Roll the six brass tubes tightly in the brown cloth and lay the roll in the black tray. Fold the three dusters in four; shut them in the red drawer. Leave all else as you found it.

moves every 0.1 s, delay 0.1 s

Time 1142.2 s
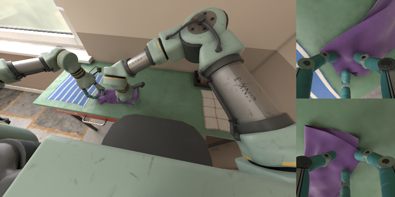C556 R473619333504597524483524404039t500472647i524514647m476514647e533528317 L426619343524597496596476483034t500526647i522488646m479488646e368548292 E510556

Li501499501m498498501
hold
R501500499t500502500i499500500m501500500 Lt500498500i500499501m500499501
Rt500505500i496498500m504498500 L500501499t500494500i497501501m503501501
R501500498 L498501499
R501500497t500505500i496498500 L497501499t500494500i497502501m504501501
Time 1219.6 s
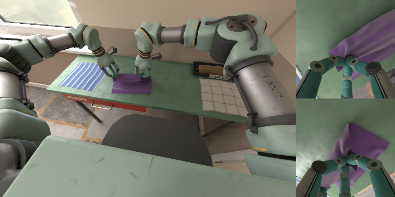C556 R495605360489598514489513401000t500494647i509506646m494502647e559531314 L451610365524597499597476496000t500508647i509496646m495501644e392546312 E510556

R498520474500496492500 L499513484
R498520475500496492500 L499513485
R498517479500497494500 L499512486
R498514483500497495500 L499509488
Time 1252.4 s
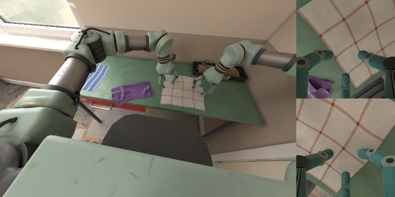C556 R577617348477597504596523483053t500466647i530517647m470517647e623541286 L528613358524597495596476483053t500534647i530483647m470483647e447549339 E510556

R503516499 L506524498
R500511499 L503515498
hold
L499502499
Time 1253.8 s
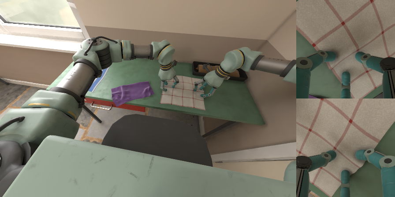C556 R579622348476597504596524483042t500472647i526514646m475514646e624544285 L531622358524597496596476483041t500529647i525486646m475486646e450555339 E510556

Rt500505500i497499501m504498501 L496502500t500495500i496501500m504501500
R501501499t500505500i496498500m504498500 L496502500t500495500i496501500m504501500
R501501499t500505500i496498500m505498500 Lt500495500i496501500m504501500
R501501498t500505500i496498500m505498500 L496501499t500495500m503501501
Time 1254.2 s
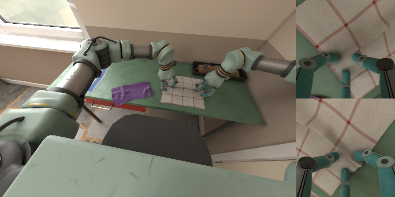C556 R580622348476597504596524483031t500478647i522512646m479511647e624544285 L530622358524597496595476483030t500522647i521489646m479489646e450555339 E510556

R501501498t500505500i497499501m504499500 L496501499t500495500i497501501m503501501
R501501498t500505500i497499501m504499500 L496501499t500495500i497501501m503501501
R501501498t500505500i497499501m504499501 Lt500495500i497501501m503501501
R501501499t500505500i496499501m504498501 L497501499t500495500i496501501m504501501
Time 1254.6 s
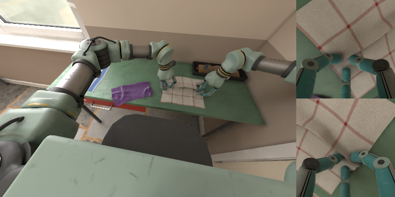C556 R580622348476597504595524483019t500485647i518509646m485508646e624544285 L530622358524597496595476483019t500516647i516492646m483492646e449555339 E510556

R501501498t500505500i496499500m504498500 L497501499t500495500i496501501m504501501
R502501499t500505500i496499500m504498500 L496502499t500495500i496501500m504501500
Rt500505500i496499500m504498500 Lt500495500i495501500m505501500
R502501499t500506500i496499501m504498501 L496502499t500495500i495501500m505501500
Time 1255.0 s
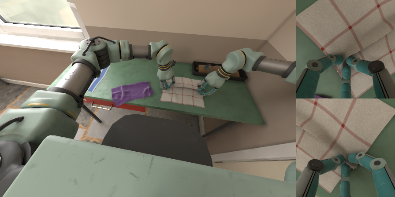C556 R581623348476597504595524483008t500490647i513506646m490505646e625545285 L529622358524597496595476483008t500510647i512494646m488495646e448555339 E510556

Rt500506499m504499500 Lt500494500
R502501498t500507499i495499500m505498500 L496502499t500493499i495501500m505501500
Rt500503498i498501499m506498499 Lt500498499i499499500m505501500
Rm507498499 Lt500498498m506502500
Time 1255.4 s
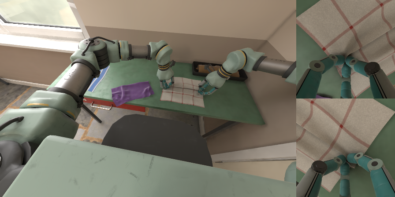C556 R582622348476597504595525483004t500492649i512505647m491503648e625545284 L529622358524597496595475483004t500508649i511496647m491496647e448555339 E510556

Ri498501499m508498499 Lm506502499
Rt500510496i490497496m510497495 Lm506502499
Rt500521488i476489485m523489482 L497502500t500496498i496499499m503500499
Rt500530479i465482471m533483467 Lt500485492i483507490m516507489
Rt500532476i463481467m536481463 Lt500474483i470514478m528514475
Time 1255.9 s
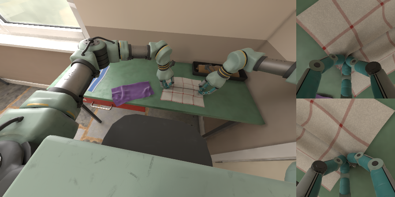C556 R582622348476597504595525483001t500493648i512505647m494502648e625545284 L528622358524597496595475483002t500509648i512497647m494499647e448555340 E510556

Lt500467476i463518467m536518464
Lm535518465
hold
R500500499 L497500499i464517469
R500494499 L498494499
R500485499e498489501 L498485499
R500472498500500499500 L498471499
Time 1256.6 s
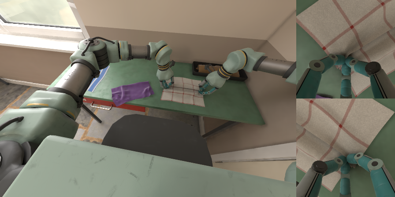C556 R582622348476597504595525483000t500494647i511505646m495502647e625544284 L528623358524597496595475483000t500508647i511497646m496499646e448555339 E510556

R499459498499500498500 L498459498
R497451496498500496500 L497451497499500499500
R496449496498500494500 L496449496498500499500
R495450495497500492500 L495450495497500499500
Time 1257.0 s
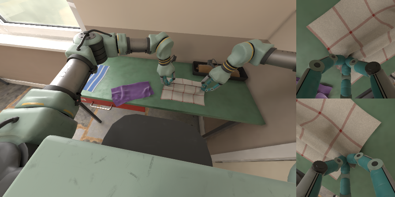C556 R582612347477597503596523483000t500494647i511505646m495502647e624538283 L528613358524597496595475483000t500508647i511497646m496499646e447548339 E510556

R494452494496500491500 L495451494497501498500
R493456488494500490500 L494456488496501498500
R492462481493500490500 L492462481495502498500
R490471471492500490500 L490471471494502498500
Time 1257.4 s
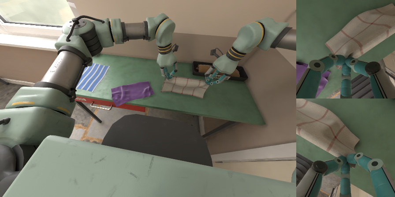C556 R580598345485599499597514482000t500494647i511505646m495502647e621527284 L527597356526596492595473483000t500508647i511497646m496499646e445540339 E510556

R488478464491500489500 L488478464493502497500
R487485458490500489500 L487484458492502497500
R487488455489500490500 L487488455491502497500
R487493453489500491500 L487493453491503498500
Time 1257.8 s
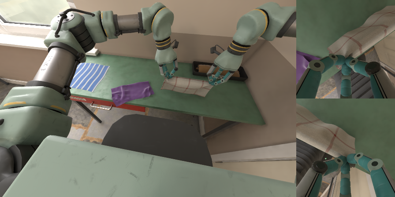C556 R578590336497599491598502482000t500494647i511505646m495502647e619519283 L524590346528595486594469483000t500508647i511497646m496499646e439537338 E510556

R487497453490500493500 L487497453491503499500
R488502452491500494500 L487502452492503500500
R488506452492501496500 L487506452493502501500
R489510453492501497500 L488510453493502501500
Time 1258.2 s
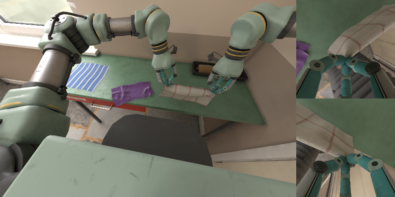C556 R574588321505598480598491482000t500494647i511505646m495502647e618515282 L521588332530592476593466483000t500508647i511497646m496499646e434539338 E510556

R489513456493501498500e504505499 L489513455494502501500
R491520462494501499500 L490520461494502501500
R493527468495500499500 L492526468
R495535477 L494535477
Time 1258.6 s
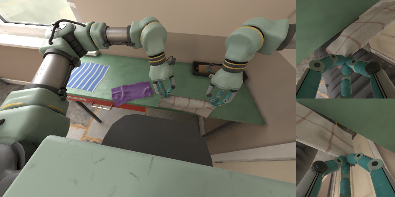C556 R571592307508596473598487482000t500494647i511505646m495502647e619517281 L518592318528591470592466483000t500508647i511497646m496499646e431543338 E510556

R496540484 L496540484
R497538489 L497539489499500500500
R498532493 L497532493
R499521495 L498521495
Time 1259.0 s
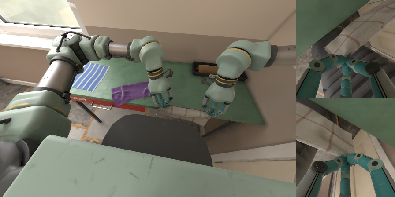C556 R570604301508595470598486483000t500494647i511505646m495502647e620523284 L517603312527590467593466483000t500508647i511497646m496499646e431552338 E510556

hold
hold
hold
hold
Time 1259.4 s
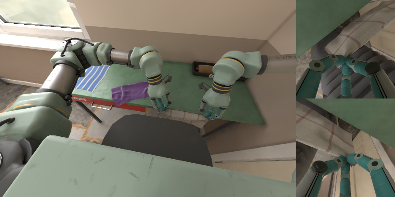C556 R569609300508595470598486483000t500494647i511505646m495502647e621527285 L516609311528590467592466484000t500508647i511497646m496499646e430555338 E510556

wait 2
R500501504500501501500 L499501504500500501500
R502502510 L500502510
R503504519499501503500 L502504519499501502500
R505506525499500504500 L504506526498501502500
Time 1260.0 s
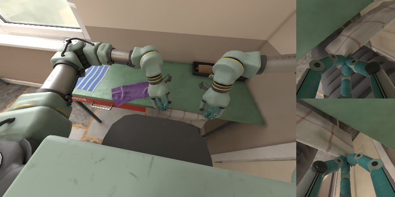C556 R570609302507595470598487482000t500494647i511505646m495502647e621527285 L517609312527590467593466483000t500508648i511497646m496499646e431555338 E510556

R506507530498500505500 L505507530498501503500
R506507532498500505500 L505508531498501503500
R506507532498500505500 L505507532498501503500
R506507532498500505500 L505507532
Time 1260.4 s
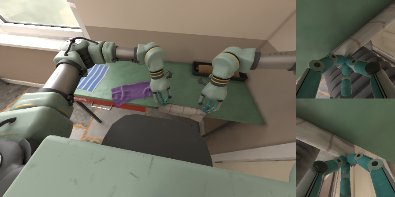C556 R571612311502595468598491482000t500494647i511505646m495502647e620529287 L518611321524590464593468483000t500508647i511497646m496499646e433555338 E510556

R506507532498500506500 L505507532498501502500
R506507533498500506500 L505508532498501502500
R506508533498500506500 L505508533497501503500
R506508533499500506500 L505508533
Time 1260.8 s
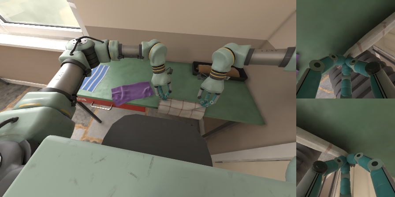C556 R573614321497594465598497482000t500494647i511505646m495502647e617532290 L520614332522590462594470483000t500508647i511497646m496499646e438555339 E510556

R506508532499500506500 L505507533498500503500
R507507532499500506500 L505507532498501502500
R506507532498500506500 L505506532498501503500
R506507532498500505500 L505507532
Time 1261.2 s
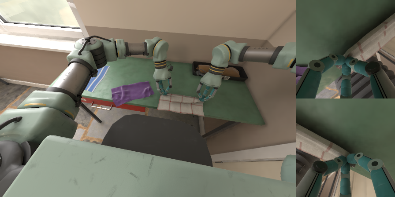C556 R575616331491593464598503482000t500494647i511505646m495502647e614535295 L522617342519589459595472483000t500508647i511497646m496499646e445554339 E510556

R506506532499500505500 L505506532499500503500
R506506531499500505500 L505506531499500503500
R505505527 L504505527
R503504521500500503500 L503503521499501502500
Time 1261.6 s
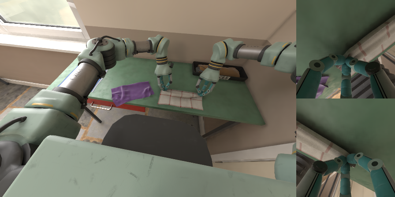C557 R577619341485591462598509482000t500494647i511505646m495502647e608539300 L524619352516589457595475483000t500508647i511497646m496499646e455554338 E510556

R502502513 L501502512
R500500506500500501500
L499499501
R499498499
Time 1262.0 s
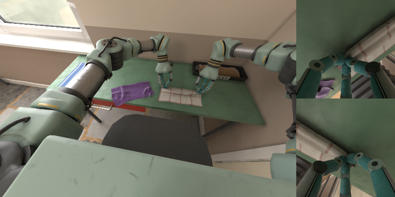C557 R578620346483591461598511482000t500494647i511505646m495502647e604542303 L525620356514589456595476483000t500508647i511497646m496499646e463555337 E510556

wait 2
R500498499t500528480i467482473m532482469 Lt500472480i467516473m531516470
Rt500512490i481490487m517491485 L498498498t500487490i481508487m516507486
Rt500493498i499501498m496503497 Lt500505497i499497498m495496497
Rt500486499i506505500m488508499 Lt500512499i506493501m488491500
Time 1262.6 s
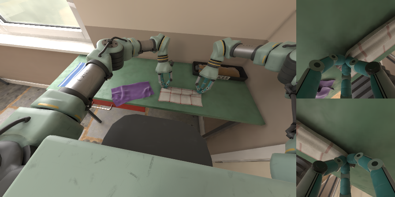C557 R578620346483591461598511482000t500494647i511505646m494502647e604542304 L525620357514589456596476483000t500508647i511497646m495499646e463555337 E510556

R499498499t500486500i507507501m487509500 Lt500513501i507492502m486489502
R499497500t500489501m489508502 L499498499i508493503m488491503
R500495503t500497501i503502501m496503501 L499495503t500503500i503497501m495497501
R501490507 L497491508t500499500i501500500m500500501
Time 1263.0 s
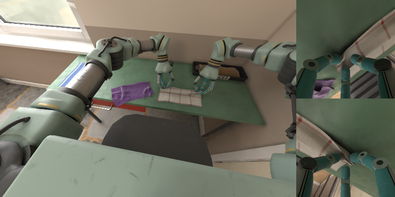C557 R578620346483591461598511482024t500479646i517510646m483510646e604542304 L525620357514589456596476483024t500521647i517490647m483490646e463555337 E510556

R503481509t500505498i494496497m506496497 L494481510m502501500
R503472507t500512495i485491492m515491493 L489472510
R501466503502500500500t500500501i501500500m500500501 L483466506502499499500
R497465497504500500500t500497502i505503503 L476465503504499499500i499500500
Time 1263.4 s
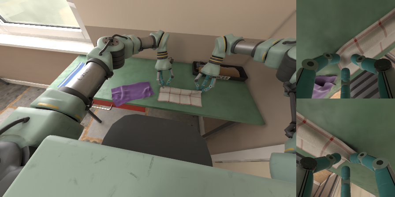C557 R579616349483591461598511482014t500484645i512507644m487507644e602540305 L524616360514589456596476483024t500520647i518490647m483490647e464552337 E510556

R491468492508501500500 L469469499508498499500
R486473487511502500500 L464473496510497498500
R483477485514502500500t500499500 L460477494513497498500
R482479484516502500500e526484474 L458480493514496497500
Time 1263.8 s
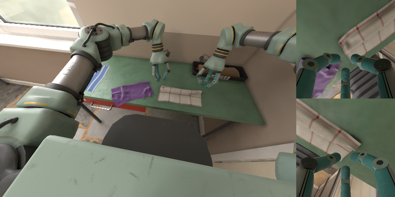C557 R577606348483593467598512482022t500481647i517510647m484510647e606533300 L516606361516591462596476483023t500520647i517490647m483490647e451544339 E510556

R481480484516502500500e523484474 L458480493515496497500
R480481483516502501500e521488476 L458481494515496497500
R482483485513502501500 L464483495513497497500
R486486488511502501500 L471487496510498498500
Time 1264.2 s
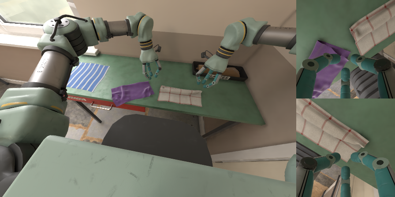C556 R572600344483597484597515482023t500480647i517510647m483510647e615528292 L503600360520595478596476483023t500520647i517490647m483490647e430539337 E510556

R491491493 L482492497
R496495496
hold
hold
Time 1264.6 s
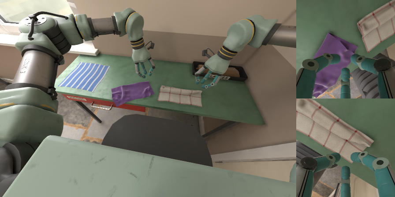C556 R569597341482598494597517482023t500480647i517510647m483510647e619526287 L496597360522597487595476483023t500520647i517490647m483490647e420537335 E510556

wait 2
L499498498
R498499499
R498499499
hold
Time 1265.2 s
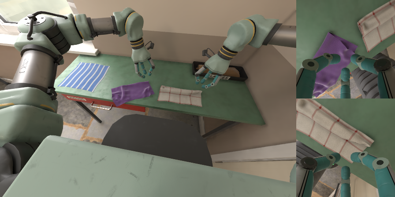C556 R568597341482598494597517482023t500480647i517510647m483510647e619526287 L495597359522597487595476483023t500520647i517490647m483490647e420537335 E510556

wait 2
E502500
E517499
L499499499 E544496
E579492
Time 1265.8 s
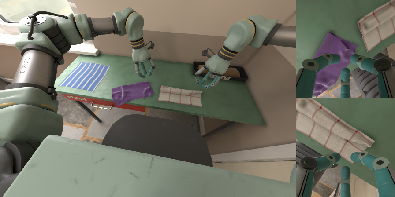C556 R568597341482598494597517482023t500480647i517510647m483510647e619526287 L496597359522597487595476482023t500520647i517490647m483490647e420537335 E511556

E613489
E637486
E649485
E646485
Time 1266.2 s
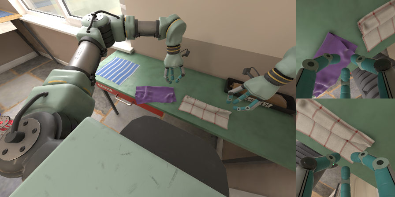C555 R599596311481598500587517454023t500480647i517510647m483510647e630526244 L535596350517597481586476455023t500520647i517490647m483490647e455537349 E532554

E629487
E600490
E562494
hold
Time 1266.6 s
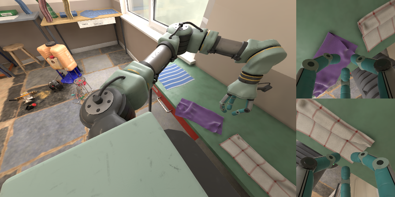C551 R626597245483598510548517414023t500480647i517510647m483510647e616526172 L594597313504597475547476415023t500520647i517490647m483490647e527538356 E564551

hold
hold
hold
hold
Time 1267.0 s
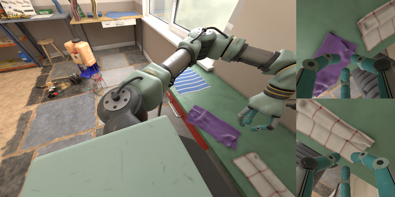C550 R625597225485598513533517407023t500480647i517510647m483510647e604526154 L605597297500597474533476409023t500520647i517490647m483490647e545538350 E570550

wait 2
B500505500
B500513500
B500524500
B500534500
B500544501
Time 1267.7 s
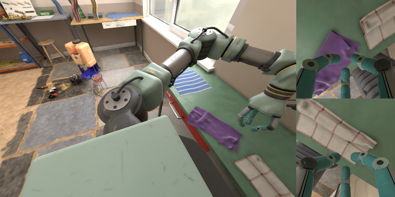C550 R627599226485598513532518407023t500480647i517510647m483510647e604528157 L606599299499597475532476408023t500520647i517490647m483490647e547539353 E570550

B500553501
R498498501 B500560501
B500566500
B500570501
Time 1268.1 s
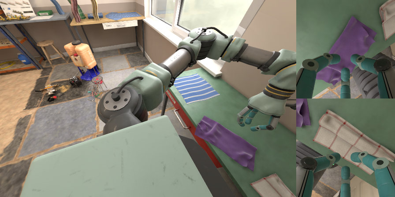C550 R628595228485598513533517407023t500480647i517510647m483510647e606524158 L607595300500597474533476409023t500520647i517490647m483490647e547536354 E570550

B500574501
B500575501
B500576501
B500575501
